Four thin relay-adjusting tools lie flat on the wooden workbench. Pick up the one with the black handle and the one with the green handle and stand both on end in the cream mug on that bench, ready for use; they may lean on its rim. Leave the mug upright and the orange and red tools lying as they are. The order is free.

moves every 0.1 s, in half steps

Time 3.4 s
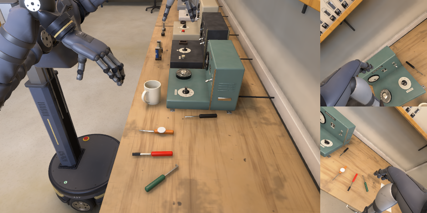C537 R460577389500600500600500493096t515488623i521606624m504606625r487607622l472604602e383585373 L520567492500600500400500507096t515512623i521394624m504394625r487393622l472396602e464535568

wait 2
Ri501500500r500489501l500498501
Ri502500500m501500500r500458494l502476507
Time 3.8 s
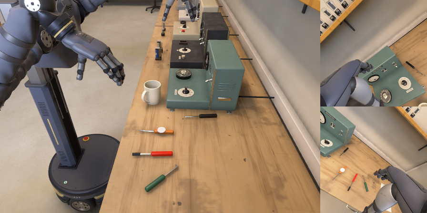C537 R460577389500600500600500493096t515488623i521606624m504606625r487605622l472604603e383585373 L520567492500600500400500507096t515512623i521394624m504394625r487393622l472396602e464535568

Rm502500500r502436467l506446496
Rm502500500r503448447l507438468
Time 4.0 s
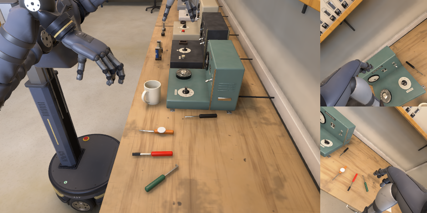C537 R460577389500600500600500493096t515488623i523605624m505606625r488564614l474578609e383585373 L520567492500600500400500507096t515512623i521394624m504394625r487393622l472396602e464535568

Ri501500500r502475456l504461454
Rl502488462
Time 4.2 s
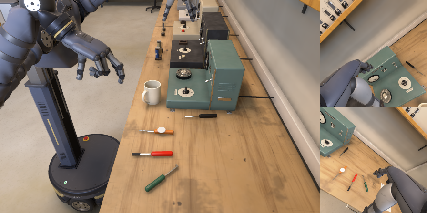C537 R460577389500600500600500493096t515488623i523605624m506606625r490539575l478538577e383585373 L520567492500600500400500507096t515512623i521394624m504394625r487393622l472396602e464535568

Rl500500484
Rt500501500i500499500m500499500r500501495l501501494
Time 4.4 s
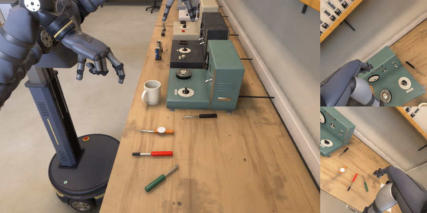C537 R460577389500600500600500493096t515488623i524605624m506606625r490539571l479539562e383585373 L520567492500600500400500507096t515512623i521394624m504394625r487393622l472396602e464535568

R507512493500504500500t500509501i500488501m500491500
R519532482502512498500t500511501i500485501m500488500
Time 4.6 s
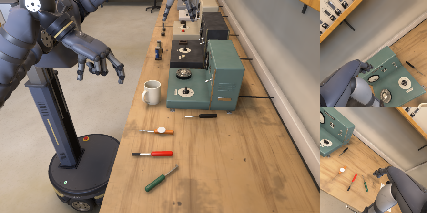C537 R461578388500600500600500492096t515490624i524602625m506604625r490540567l479539560e383586373 L520567492500600500400500507096t515512623i521394624m504394625r487393622l472396602e464535568

R532556471506520497500t500515501i500487500m500488500 L500500500
R541572460506526497500t500512500i500489500m500488500
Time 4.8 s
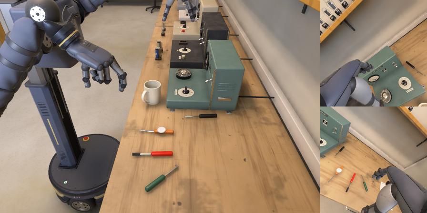C537 R464583385501600502599499485079t515499624i524591625m506595625r490540567l479539559e384590374 L520567492500600500400500507096t515512623i521394624m504394625r487393622l472396602e464535568

R544580456506530497500t500513500i500488500m500488500
R543582458506530497500t500513500i500487500m500488500
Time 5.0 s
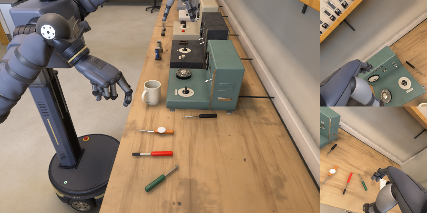C537 R469592380502600504596499473064t515507624i524584625m506588625r490540567l479539559e383595375 L520567492500600500400500507096t515512623i521394624m504394625r487393622l472396602e464535568

R543582460506530496500t500513500i500488500m500488500
R543584460504530496500t500511500i500495500m500488500
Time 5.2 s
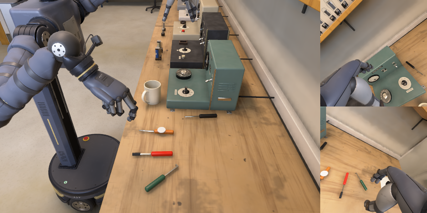C537 R474601376504600507593499463048t515515624i524576625m506580625r490540567l479539559e383598376 L520567492500600500400500507096t515512623i521394624m504394625r487393622l472396602e464535568

R543586460504530496500t500508500i500495500m500495500
R543584460506530496500t500502500i500497500m500495500e502512504
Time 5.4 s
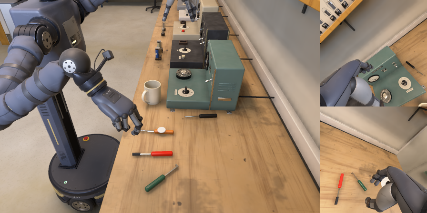C537 R479611372506600508588499452038t515521624i524574625m506574625r490540567l479539559e383601377 L520567492500600500400500507096t515512623i521394624m504394625r487393622l472396602e464535568

R541586460506530496500t500499500i500499500m500499500e506512503
R539586461506530496500t500505499i500497500m500495499r500500499e515524509
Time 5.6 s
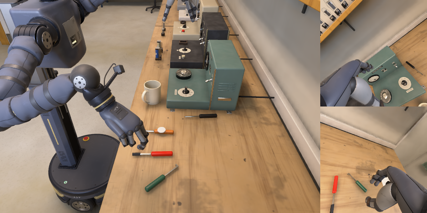C537 R483620367508599509582499443036t515521624i524572625m506573625r490540567l479539559e384602377 L520567492500600500400500507096t515512623i521394624m504394625r487393622l472396602e464535568

R537588465506530496500t500500499i500499500m500499500
R535588467506530496500t500507499i500496499m500496499l500500499
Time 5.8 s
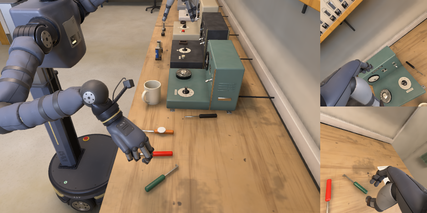C537 R487630363510599511575500434032t515524624i524570625m506571625r490540566l479539559e386605378 L520567492500600500400500507096t515512623i521394624m504394625r487393622l472396602e464535568

R530584473504524498500t500499500i500501500m501500500l500499500
R524574480502514498500i500501500
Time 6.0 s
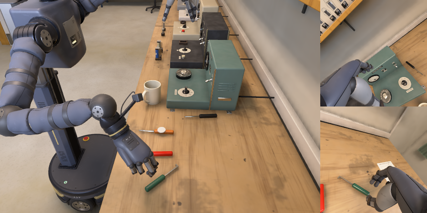C537 R491640360512599512568501427029t515525624i524569625m506570625r490540566l479539559e389610381 L520567492500600500400500507096t515512623i521394624m504394625r487393622l472396602e464535568

R515558487500508498500t500498501m500501501l500500501
R507542493
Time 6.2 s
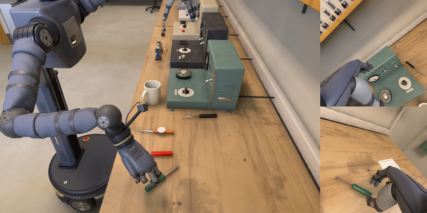C537 R493647358513598512566500425032t515523624i524571625m507571625r490540566l479539559e391613382 L520567492500600500400500507096t515512623i521394624m504394625r487393622l472396602e464535568

R502522498
R500506500
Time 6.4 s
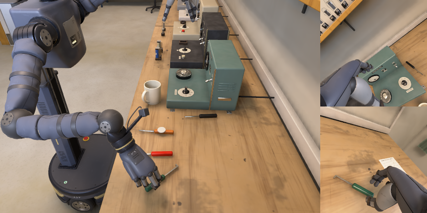C537 R493649358513598512566500425033t515523624i524571625m506571626r490540566l478539560e391614383 L520567492500600500400500507096t515512623i521394624m504394625r487393622l472396602e464535568

hold
R500500500
R500500500
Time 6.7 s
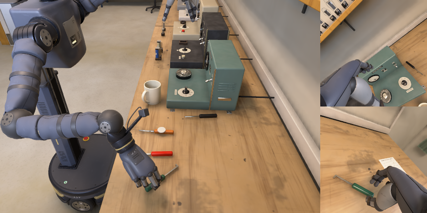C537 R493650358513598511566500425033t515523624i524571625m506571626r490540566l478539560e391615383 L520567492500600500400500507096t515512623i521394624m504394625r487393622l472396602e464535568

R500510500
R502524500t500501500m500498500
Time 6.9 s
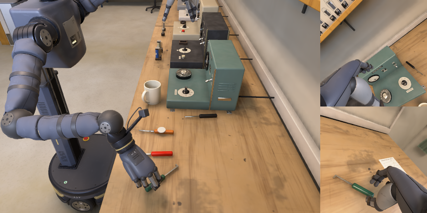C537 R493650358513598511566500425033t515523624i524571625m506571626r490540566l478539560e391615383 L520567492500600500400500507096t515512623i521394624m504394625r487393622l472396602e464535568

R502532500t500506500i500496500m500494500
R502530500
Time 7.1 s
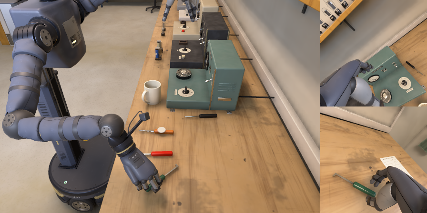C537 R494654358513598511566500425030t515525625i524570625m506569626r490540566l478539560e391616384 L520567492500600500400500507096t515512623i521394624m504394625r487393622l472396602e464535568

R500522500t500505500i500496500m500494500
R500514500t500505500i500496500m500494500
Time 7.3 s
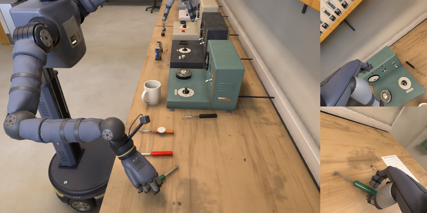C537 R494657358513598511566500425022t515529624i524567625m506565626r490540566l478539560e391617385 L520567492500600500400500507096t515512623i521394624m504394625r487393622l472396602e464535568

Rt500504500i500496500m500494500
R500502500t500504500i500496500m500494500
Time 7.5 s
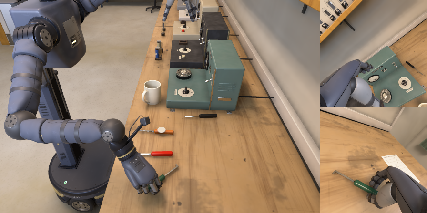C537 R494658358513598511566500425017t515531625i524565625m506561626r490540566l478539560e391618385 L520567492500600500400500507096t515512623i521394624m504394625r487393622l472396602e464535568

Rt500505500i500496500m500494499
Rt500500499i500496500m500499499
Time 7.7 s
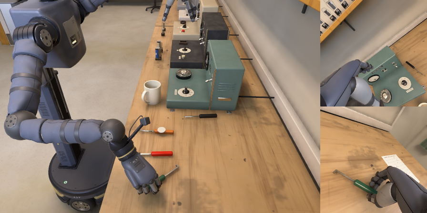C537 R494658358513598511566500425014t515532625i524562625m506559626r490540566l478539560e392618385 L520567492500600500400500507096t515512623i521394624m504394625r487393622l472396602e464535568

Rt500500499i500495500
R498492500i500495500
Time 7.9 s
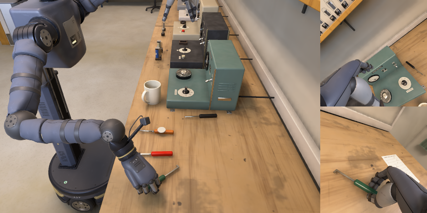C537 R494658358513598511566500425014t515531624i524560625m506560626r490540566l478539560e392618385 L520567492500600500400500507096t515512623i521394624m504394625r487393622l472396602e464535568

R498478502t500503500i500500499m500498500
R501458508t501515496i499497498m500493497r500501499l500500498
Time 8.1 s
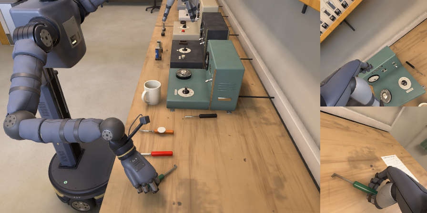C537 R493656358513598511566500425014t515530624i524559626m506559625r490540566l478539560e391617384 L520567492500600500400500507096t515512623i521394624m504394625r487393622l472396602e464535568

R501440516t502525491i498492496m499489495r500500497l501500497
R500428528496494500500t503529488i498487495m499486493
